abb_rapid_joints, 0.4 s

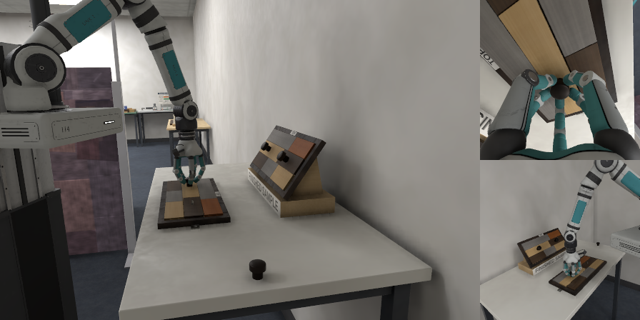R joints -54 42 117 1 21 -68, 320 367 51, 0 0 -100, -53 85 0, 28, tips 0 -22 146, 21 -7 147, 13 18 147, -13 18 147, -21 -7 146. Torso joints 812. Base. Camera 723 -730 364, -18 96 -21, 98 18 -2
MoveAbsJ [-54.4,41.8,117.0,0.8,21.1,-68.1], vmax, fine, tool0;
g_MoveTo 28.3;
Set_thumb [0.0,-22.4,146.1];
Set_index [21.2,-6.9,146.5];
Set_middle [12.8,17.9,146.8];
Set_ring [-13.2,17.5,146.9];
Set_little [-21.1,-6.9,146.4];
Set_torso [812.1];
Set_base [0.0,0.0,0.0];

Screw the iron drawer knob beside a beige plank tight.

MoveAbsJ [-54.4,41.8,117.0,0.7,21.0,-19.0], vmax, fine, tool0;
g_MoveTo 13.5;
Set_thumb [0.0,-17.2,143.4];
Set_index [12.2,-2.3,141.7];
Set_middle [5.5,9.9,141.9];
Set_ring [-7.7,8.2,141.9];
Set_little [-11.4,-5.0,141.8];
Set_base [0.1,0.0,0.0];
